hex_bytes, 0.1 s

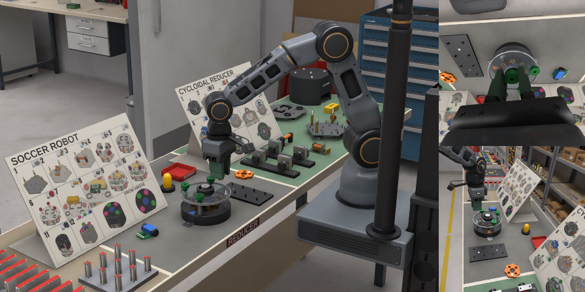R -10 753 1689, 1 100 0, -48 0 -88, 24. Base. Camera 899, -1 37 93, 100 2 0

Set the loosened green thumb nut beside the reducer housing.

7FD8A07F37FB807A8BCF8800800800
